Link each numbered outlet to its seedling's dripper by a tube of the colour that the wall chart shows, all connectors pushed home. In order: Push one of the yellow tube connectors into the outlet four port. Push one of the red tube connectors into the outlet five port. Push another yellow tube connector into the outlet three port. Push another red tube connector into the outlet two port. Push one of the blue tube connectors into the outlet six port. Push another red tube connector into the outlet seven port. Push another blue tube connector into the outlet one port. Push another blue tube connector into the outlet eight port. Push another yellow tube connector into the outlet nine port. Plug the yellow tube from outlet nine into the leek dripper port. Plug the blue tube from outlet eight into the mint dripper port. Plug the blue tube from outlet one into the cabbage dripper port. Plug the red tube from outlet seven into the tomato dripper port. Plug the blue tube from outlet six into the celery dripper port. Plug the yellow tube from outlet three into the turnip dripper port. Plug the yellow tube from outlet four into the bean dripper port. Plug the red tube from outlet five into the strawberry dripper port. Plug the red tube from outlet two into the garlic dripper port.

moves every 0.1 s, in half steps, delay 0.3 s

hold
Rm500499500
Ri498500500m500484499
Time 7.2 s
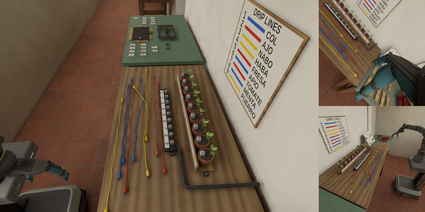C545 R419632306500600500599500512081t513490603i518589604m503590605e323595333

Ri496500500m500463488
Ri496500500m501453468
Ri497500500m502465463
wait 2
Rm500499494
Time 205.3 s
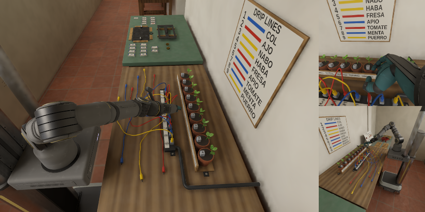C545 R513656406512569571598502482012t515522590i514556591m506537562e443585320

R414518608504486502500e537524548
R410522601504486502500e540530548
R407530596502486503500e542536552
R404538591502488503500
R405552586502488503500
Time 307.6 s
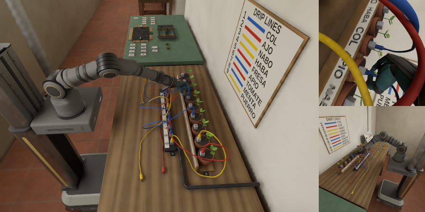C545 R546675448563558449564498577002t513528590i515548592m505538553e449603410

R501512497504510502500
R501512497503512498500
R499514498501512494500
R499514498497512495500
R499514498493512497500
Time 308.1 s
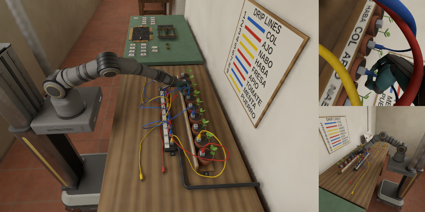C545 R546675448559561447568498573002t513528590i515548592m505538553e449603412

R500514500492512503500
R502514499493512504500
R502514499495512508500
R502514499498512508500
R501514497501508506500
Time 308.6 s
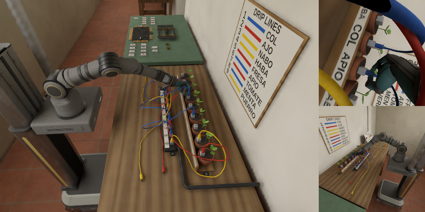C545 R545675448555558440575499567002t513528590i515547592m505538553e450604415

R499514498504504502500
R499512498504502500500
hold
hold
Rt506519490
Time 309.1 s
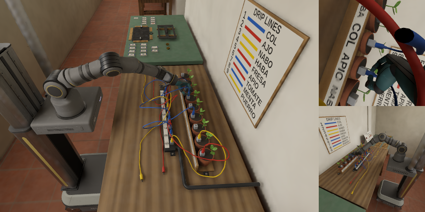C545 R546675448551559437578499563002t513528590i515547592m505538553e450605416

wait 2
R499506498497500502500t503510495i502489494
R499500498t499500500i500499500
Rt500499500i500501500
R498498501t500499500i499501500
R489486512t500498500i499502500
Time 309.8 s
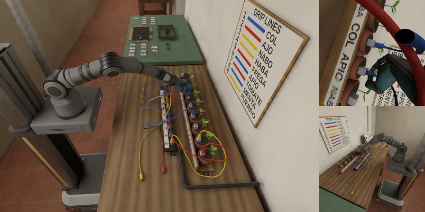C545 R545675448551559437578499562003t513527590i516548592m505538553e450605417

R477466524t500497500i499502500
R467432530t501493500i499508499m500499503
R464402525t501497500m500500505
R463384502500502500500t502499500m500500505e459424481
R462380474501504502500i500501500m500500505e451420467
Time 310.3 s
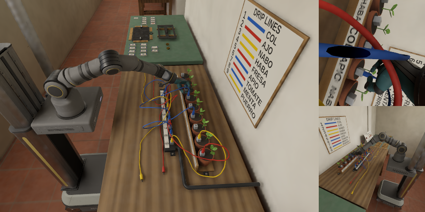C545 R542671451550559437578500563009t512523590i515552592m505538554e448601417

R463394438499506503500m500499504e445420454
R463410410499508503500m500499503e436422451
R461434390499510503500m500500502
R460452376501510502500
R461468371502512503500m500500501
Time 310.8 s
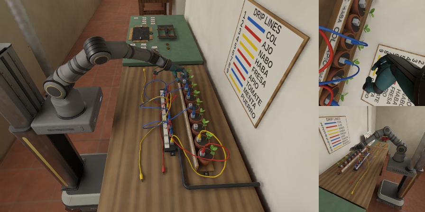C545 R535648445549559436579500561012t514522590i514557591m505536561e438585411

R461478366502512503500
R461486366500512504500
R460490365499512503500
R460494365499512503500e443472481
R460496365501512502500e447476484
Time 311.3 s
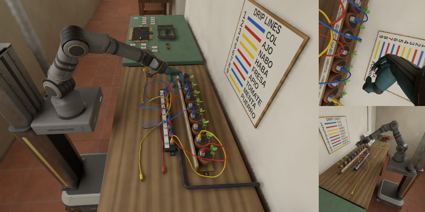C545 R526641418543561433584501555012t514522590i514557591m505536562e423573403

R461498366502512503500e453480485
R459498367502512503500
R460498369499510503500
R461500374499510503500
R466502389
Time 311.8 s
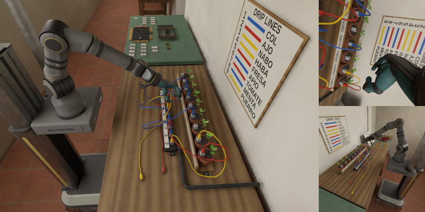C545 R518640390536562430588502548012t514522590i514557591m505536562e412567400

R472502411501506502500
R484500444
R492500472
R499500491500502500500
R501500497
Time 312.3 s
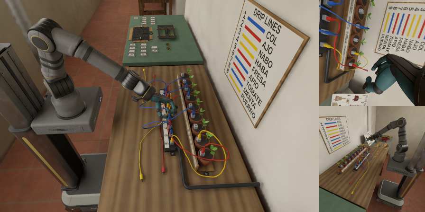C545 R511640368532562429590503544012t514522590i514557591m505536562e407566398

hold
hold
B500504500
B500513500
B500528500
